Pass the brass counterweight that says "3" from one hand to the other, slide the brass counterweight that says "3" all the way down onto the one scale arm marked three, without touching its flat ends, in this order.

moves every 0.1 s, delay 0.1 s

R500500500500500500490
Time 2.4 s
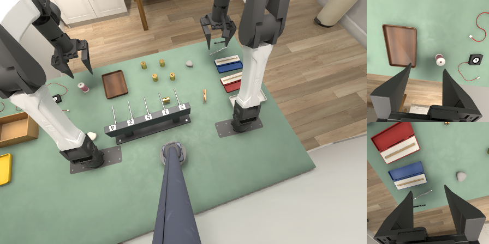C568 R536627392499600498403498474075 L394630356502600499403501475075

R496500498500497501500
R490501496500493502490
R481501493500487504500
R472501489499481506491
R463501485499476507500
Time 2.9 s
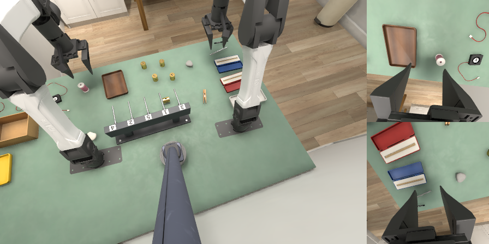C568 R534627391498600498405498470046 L394630356502600499403501475075

R458500483500473509490
R457500482500471510500
R458500481501471510500
R459498480501470511500
R460496479502470511500
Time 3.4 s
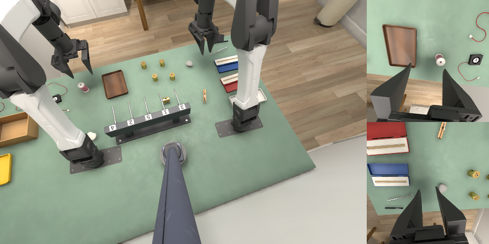C568 R521629385493600493417490444036 L394630356502600499403501475075

R461495477502470511500
R461494476502470512500
R461495475501470512500
R462495474501470512500
R463496473500470512500
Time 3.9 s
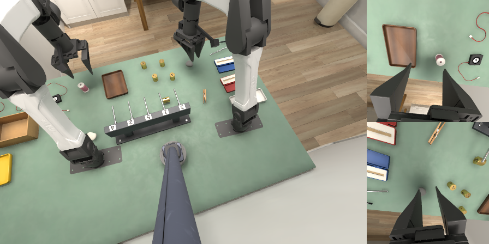C568 R508629377487599489441483421036 L394630356502600499403501475075

R464497471500470512500
R465496469500470512500
R466496468500470512500
R466496467500470512500
R467496466500470513500
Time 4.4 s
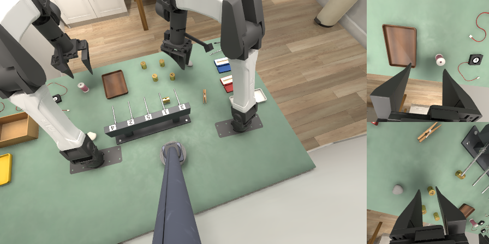C568 R496630367484597482471477407036 L394630356502600499403501475075

R468496464499470513500
R470497463499470513500
R471498462499470513500
R473500461498471513500
R475503462498473513500
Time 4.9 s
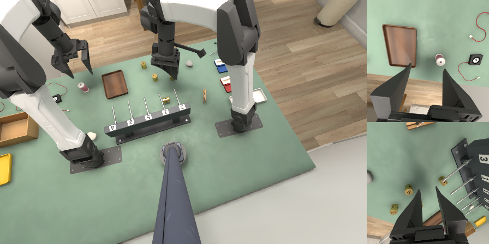C568 R486631354482595474505474404036 L394630356502600499403501475075

R479508464498476512500
R483512469499482511500
R489517477499489509500
R492514485
R493508493
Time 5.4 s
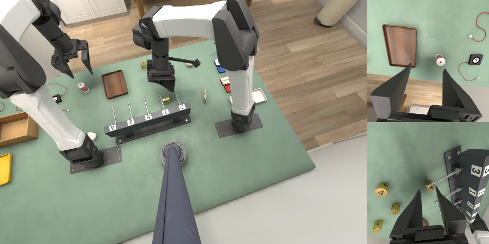C568 R482637342484593466527471408036 L394630356502600499403501475075

R492501498501499506500
hold
hold
R494493498501499505500
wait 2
R493495496501498508500
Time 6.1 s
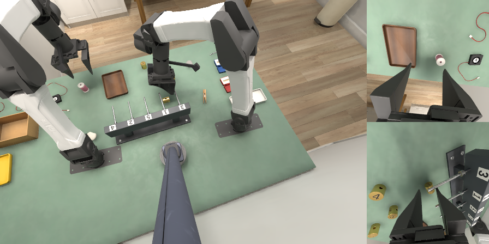C568 R481640342482592466528472408036 L394630356502600499403501475075

R491496495502496511500
R488497493502495516500
R485497491503493519500
R481501491503493521500
R480505491503493520500
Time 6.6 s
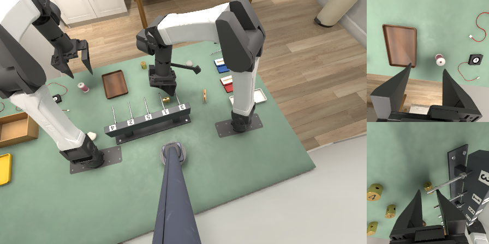C568 R481641341476591467532476409036 L394630356502600499403501475075

R482510492502495516500
R486514494501497510500
R489514496
R491511498501499505500
R493508498
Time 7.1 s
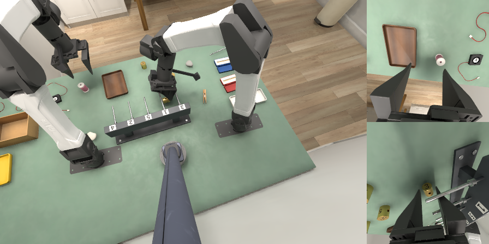C568 R478646339467589468537481409036 L394630356502600499403501475075

R495506497
hold
R497503496499499501500
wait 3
R498502496500500502500
R497501496502500503500
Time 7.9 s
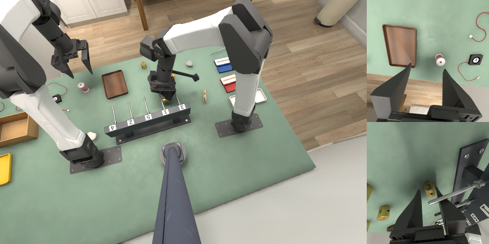C568 R477647339465588469538483409036 L394630356502600499403501475075

R497503496
R497503495503500503500
R496500497
hold
hold
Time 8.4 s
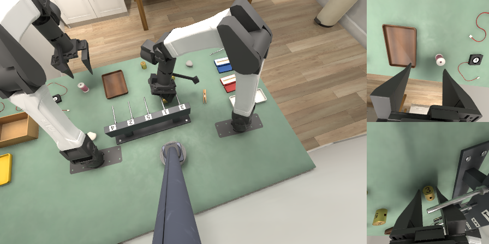C568 R477649338465588469539483409036 L394630356502600499403501475075

hold
hold
hold
R499495500502501502478
hold
hold
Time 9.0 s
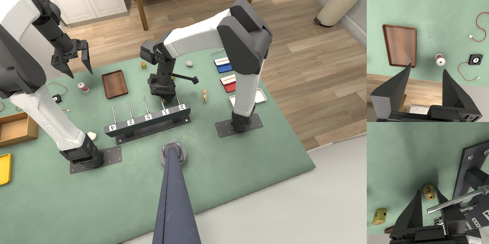C568 R476649338464588469539484409036 L394630356502600499403501475075

hold
hold
hold
R499490502 L509499503502497497494
R498485504502500502500 L519498506504494494488
R498476508502500503500 L531496510506490490500
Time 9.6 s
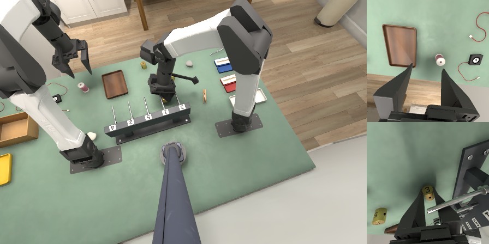C568 R476649338464588469539484409024 L394630356502600499403502475063

R496466513 L543494513507486486494
R491458523 L554491514508484482500
R487455535 L560486515508482479494
R487456544504501505500 L563481515508481477500
R490463546507503506500 L564476515507480476494
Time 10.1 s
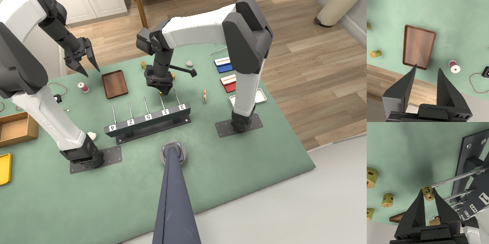C568 R473639344461588472538488408024 L407630359516599505409516463051

R498475539509506506500 L564474514505480475500
R505483532512509507500 L564472513503480474500
R506482527516512510500 L563470510501481473500
R504476527520514516500 L561468508499482472500
R501467527522515521500 L560464506497483471500
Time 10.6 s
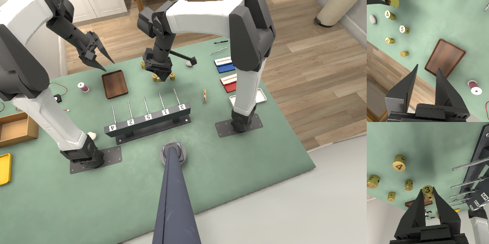C568 R473633356454587484532499405024 L426624363538592513424538447045

R497461528523516524500 L558461504496484471500
R495460529523517526500 L557459502494485471500
R496462527522518526500 L555457499493486471500
R498463525521518527500 L553455497491488471500
R500462523520518527500 L551454496490489471500
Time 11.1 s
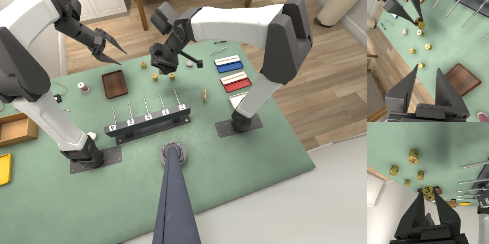C568 R476625361437577509515524404024 L443615365559579515447553434045

R500460522519517528500 L550454494489490471500
R501459521517516528500 L549456493488492472500
R501460519516514526500 L547464493488494476500
R502462517514513525500 L545473495490495480500
R502465515512511522500 L540485498493496486500
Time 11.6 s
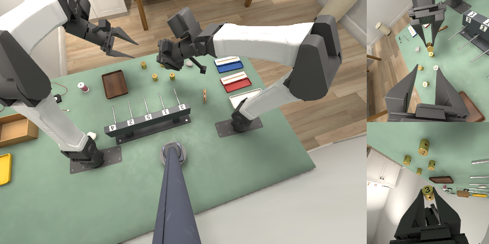C568 R479618364425558531494540408024 L458604363577563512468555423045

R502469513510510519500 L534495500
R501473511508508516500 L524496501
L515494502
hold
hold
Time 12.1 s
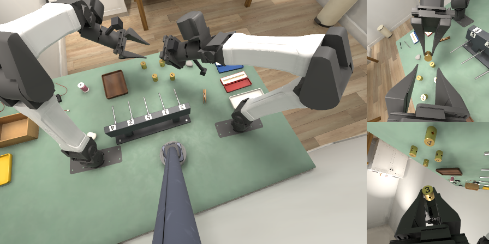C568 R480613366420545540481544412024 L467605364581558511474552418045

hold
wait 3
L505498496499501498500
L507504497498501497500
L511511498496502497500
L515517499495503496500
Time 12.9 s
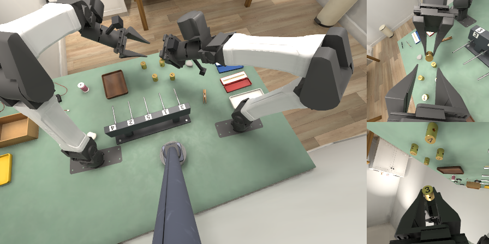C568 R480612366420544540480544413024 L468605365581557512475552418045

L521523499494504495500
L525529499493505494500
L527532499493505494500
L527529500494504495500
L525524501
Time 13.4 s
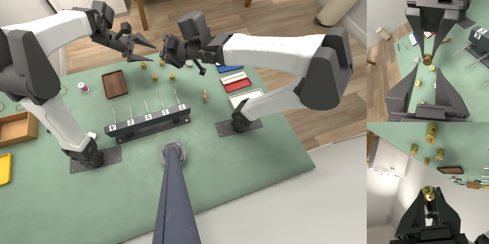C568 R480612366420544541480544413024 L474611364583555507474550417045

L523520502497501498500
L519517501
L516516501
L512515501
L508514500497499500500
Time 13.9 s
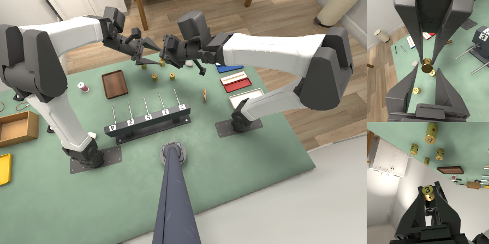C568 R480612366420544541480544413024 L480615365585553505473550418045

L505513500
hold
hold
hold
hold
L503511498497500501469
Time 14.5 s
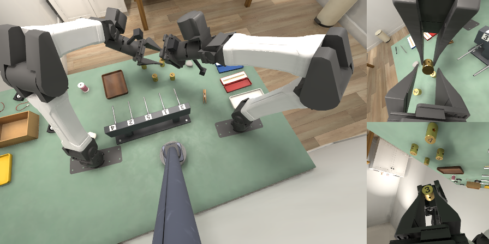C568 R480612366420544541480544413024 L481615365585553506474551418045

hold
hold
hold
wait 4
R500487505504502505531
hold
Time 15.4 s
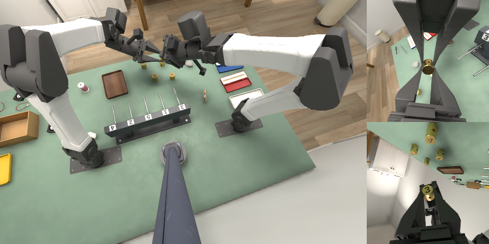C568 R480613366420544541480544413024 L481615365585553506474551418025

R500488505
hold
R506495501501502501500
R514499494499501498500
R527496487498500497500 L500504499499500500500
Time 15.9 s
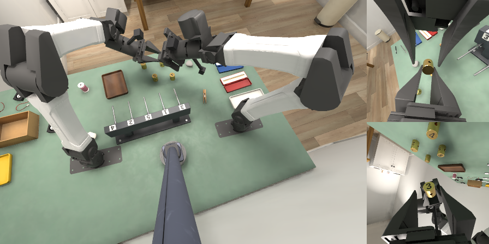C568 R479611366419541541479545413055 L481616365585553506474550418025

R543489479498499496500 L495495499501501500500
R557484474499498494500 L495493500505503502500
R567482470499496493500 L498498499509505506500
R568488467498494491500 L504503500514508511500
R564497465497493488500 L507509502518510515500
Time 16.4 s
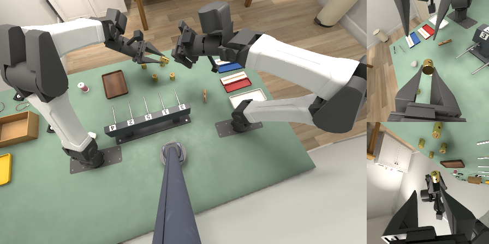C568 R493600362419538544477548415055 L480616364583555505471551419025

R555503463495492488500 L509514502520512518500
R543505463495491489500 L511521500520513520500
R531505468 L509526499519514521500
R520505475 L506528500518514522500
L504527502518514522500
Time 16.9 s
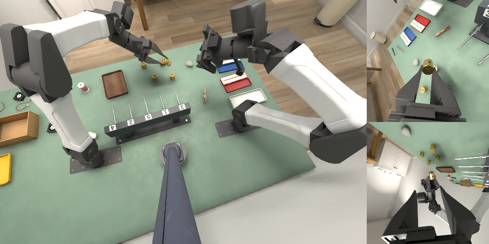C568 R511599353421546541484548414055 L483620364573568508453559435025

L502524503519514522500
L502522501519515522500
L501520499519515521500
L501517496518514520500
L502513492517512517500
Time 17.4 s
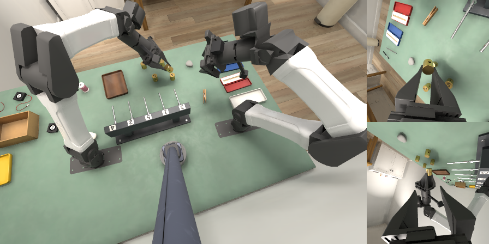C568 R512602350422550537488546412055 L485627363558581513431557455025

L503509488515509512500
L505506482
L504503481508503504500
L504495487
L505488497508500498500
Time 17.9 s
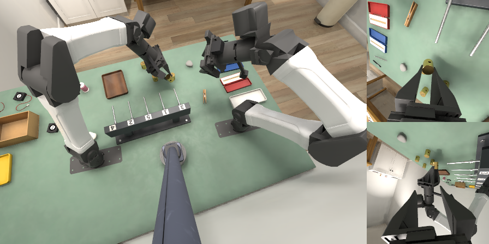C568 R512602350422550537488546412055 L485634357547587514420549466025

L505485503
hold
hold
hold
hold
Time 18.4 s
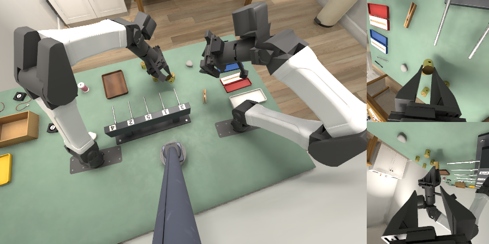C568 R512602350422550537488546412055 L486634357547586517420550468025

hold
L505488497
L507489493504499498500
L509490488504498498500
L511490485
L511489485505498497500
L510488488
